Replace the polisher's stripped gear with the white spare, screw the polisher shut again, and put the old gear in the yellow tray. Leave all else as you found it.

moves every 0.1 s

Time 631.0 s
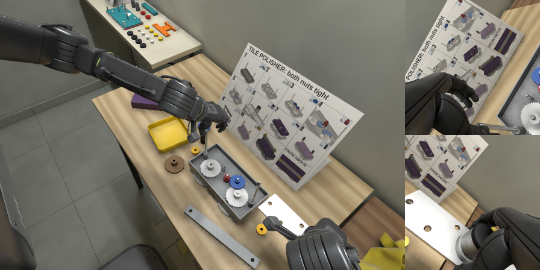C552 R552631285498600502580501560050t513508605i520571606m505571605r492536547l482535542e523563199 L505634365492598516409500459037t513485605i520436606m505436606r491466554l481466549e418579377

L489515568492492495500
L489537566492492495500
L489548563493492495500r500501501
L489556559494492496500l500501501
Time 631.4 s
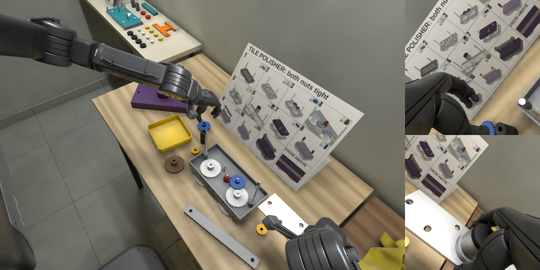C552 R552631285498600501580501560050t513508605i520571606m505571605r492536547l482535542e523563199 L502645385496600506413499451037t513485605i520436606m505436606r491466555l482467549e412577380

L490558555494493496500
L491557547495494496500
L492551539496495497500
L494536525
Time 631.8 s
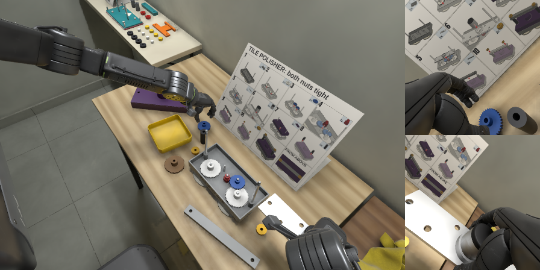C552 R552631285498600501580501560050t513508605i520571606m505571605r492536547l482535542e523563199 L500662399499600500416499446037t513485605i520436606m505436606r491467556l482467550e415581376

hold
L497508504500499499500
Le504499500
hold
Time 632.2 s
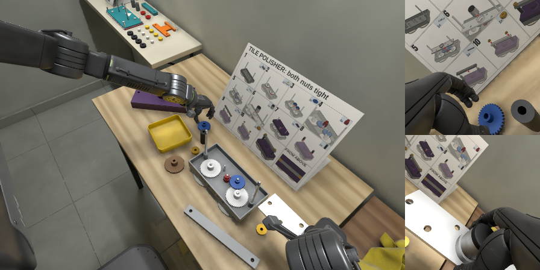C552 R552631285498600501580501560050t513508605i520571606m505571605r492536547l482535542e523563199 L500666402499600499416499445037t513485605i520436606m505436606r491467556l482467550e418582375

hold
hold
hold
L500508499501500499500t500497500i500504500m500504500
L501516498t500496499i499503499m500503499
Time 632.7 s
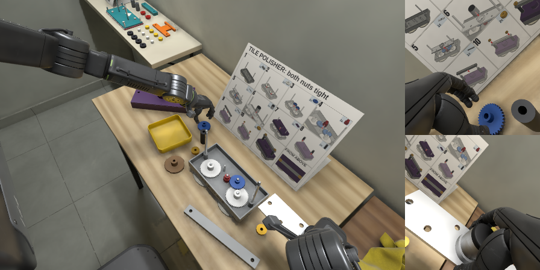C552 R552631285498600501580501560050t513508605i520571606m505571605r492536547l482535542e523563199 L500666402500600500417500445035t513485605i520437606m505437606r491467556l482467550e418582375

L501521498t500491499i499505499m500505499r500499498l500499499
L500519498t500499500i500502500m500501500r500499500l501500500
L499513499t500496499i500503499m500503499r500500499
Lt500502500i500499500m501500500r500500501l500500501
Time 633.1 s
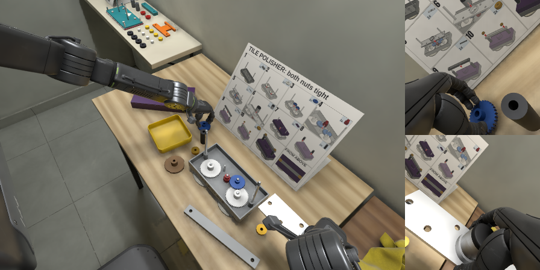C552 R552631285498600501580501560050t513508605i520571606m505571605r492536547l482535542e523563199 L501672401500600500417500445026t513480604i520441605m505441605r491466555l482467550e423584371

Li500499500
Lt500502501m500499501
hold
L499499499
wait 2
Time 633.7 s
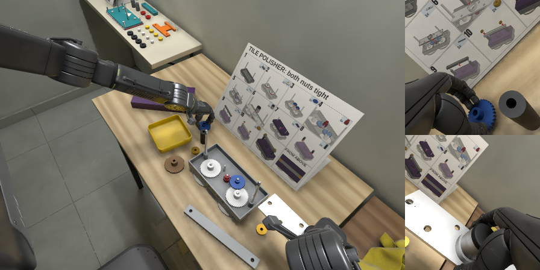C552 R552631285498600501580501560050t513508605i520571606m505571605r492536547l482535542e523563199 L501673401500600500417500445028t513481605i520440605m505440606r491466556l482467550e423584370

hold
L499498498
hold
hold
hold
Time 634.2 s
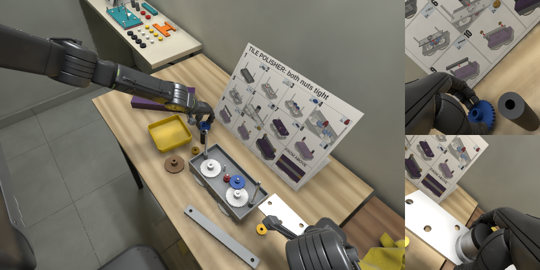C552 R552631285498600501580501560050t513508605i520571606m505571605r492536547l482535542e523563199 L501673401500600500417500445028t513481605i520440605m505440606r491466556l482467550e423584370

Lt500496500i500502500m500504500
Lt500494500i500504500m500506500
hold
Lt500495500i500504501m500506500
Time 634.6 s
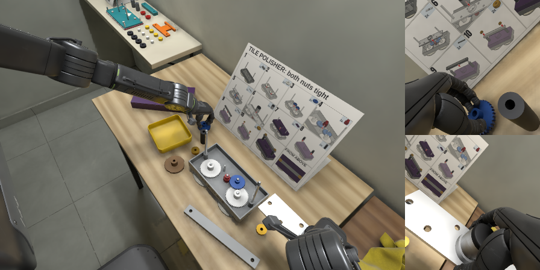C552 R552631285498600501580501560050t513508605i520571606m505571605r492536547l482535542e523563199 L501673401500600500417500445018t513476605i520444605m505446606r491466556l482467550e423584370

Lt500495500i500504501m500506500
Lt500495500i500505500m500506500
Li500507499m500502499
Lt500500499i500507499
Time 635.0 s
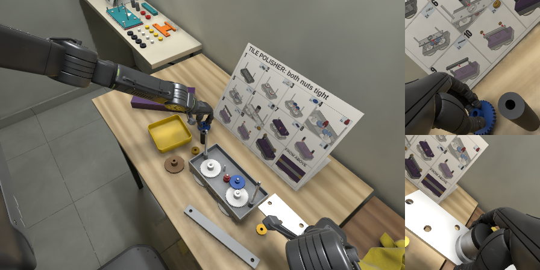C552 R552631285498600501580501560050t513508605i520571606m505571605r492536547l482535542e523563199 L501673401500600500417500445011t513473605i520450605m505449606r491466556l482467550e423584370

Li500506500
Lt500497499i500501500
L499497500t500491498m500503499r500500499l501500499
L499490499t501489498i499500499m500504499r500500497l501500498
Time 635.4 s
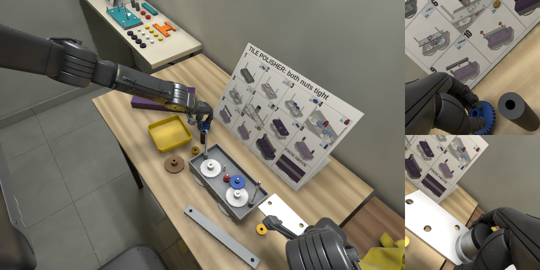C552 R552631285498600501580501560050t513508605i520571606m505571605r492536547l482535542e523563199 L501673401500600500417500445009t513472604i520452606m505449606r491466555l482467550e423584370

L498481500t500491498i499502499
L498473499m500505498l500500498
L498470499t500494498m500506497r500500498l500500498
L498477499t500493498i499503498r500500498
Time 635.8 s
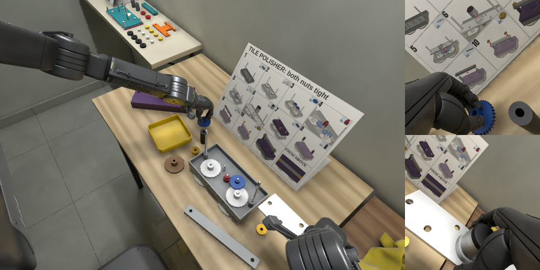C552 R552631285498600501580501560050t513508605i520571606m505571605r492536547l482535542e523563199 L501665401500600501417501445008t513471605i520452605m505449606r491466552l482467547e418582374

L499486499r500500498l500500498
Li500502499r500500498
Lt500492498r500500498l500499498
hold
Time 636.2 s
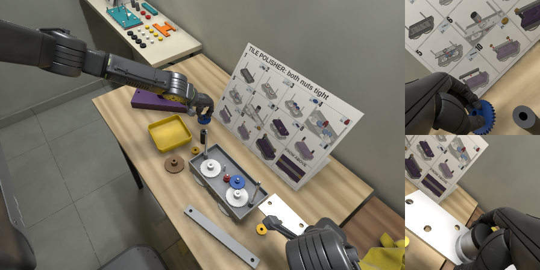C552 R552631285498600501580501560050t513508605i520571606m505571605r492536547l482535542e523563199 L501663401500600500417500445008t513471605i520452605m505449605r492466550l482466545e417581376

L498499500
L499496498r500499499l500499499
L502481488
L507464474e491492509
